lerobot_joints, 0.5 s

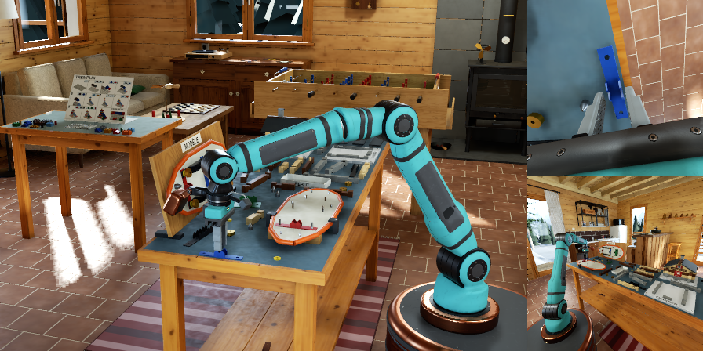R joints -15 27 76 0 76 39, 889 226 39, 0 0 -100, 40 92 0, 30. Base. Camera 965 1904 735, -11 -95 -28, -99 12 0
{"j1.pos": -15.4, "j2.pos": 27.0, "j3.pos": 76.2, "j4.pos": -0.3, "j5.pos": 76.5, "j6.pos": 38.9, "grip.pos": 27, "forward.pos": 0.0, "left.pos": 0.0, "turn_left.pos": 0.0}

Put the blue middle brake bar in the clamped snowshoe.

{"j1.pos": -15.4, "j2.pos": 27.4, "j3.pos": 78.2, "j4.pos": -0.3, "j5.pos": 74.1, "j6.pos": 38.9, "grip.pos": 27, "forward.pos": -0.1, "left.pos": -0.1, "turn_left.pos": 0.0}
